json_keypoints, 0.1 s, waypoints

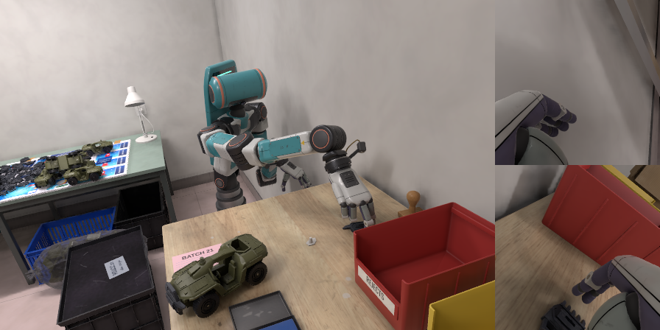R 767 -523 906, 5 5 -100, 68 -74 0, 69, tips 15 5 122, 24 90 123, 6 90 123, -8 31 78, -18 32 71. L 382 -18 659, 0 0 -100, -100 0 0, 93, tips 15 10 122, 21 -103 119, 4 -105 123, -13 -106 119, -28 -102 98. Camera 910 -1238 1403, -48 77 -41, 87 48 -12
{"right": {"points": [760.7, -528.6, 1025.7, 736.9, -489.7, 906.1, 797.5, -555.4, 906.0], "thumb": [15.1, 5.4, 122.0], "index": [24.2, 89.6, 122.8], "middle": [6.4, 90.1, 123.0], "ring": [-8.3, 31.2, 78.2], "little": [-18.0, 32.1, 70.6]}, "left": {"points": [381.9, -18.0, 779.4, 325.2, -18.0, 659.4, 438.3, -18.0, 659.3], "thumb": [15.0, 9.7, 122.0], "index": [21.2, -103.5, 119.0], "middle": [4.0, -105.0, 122.9], "ring": [-12.5, -105.6, 119.4], "little": [-28.4, -101.5, 98.4]}}

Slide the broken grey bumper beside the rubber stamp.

{"right": {"points": [760.4, -529.0, 1020.7, 736.7, -490.4, 900.8, 797.8, -556.3, 901.2], "thumb": [15.0, 5.5, 121.9], "index": [24.1, 89.2, 123.2], "middle": [6.4, 89.6, 123.0], "ring": [-8.4, 31.3, 77.2], "little": [-17.4, 32.3, 71.1]}, "left": {"points": [381.1, -17.7, 779.0, 324.5, -17.7, 659.0, 437.6, -17.7, 659.0]}}
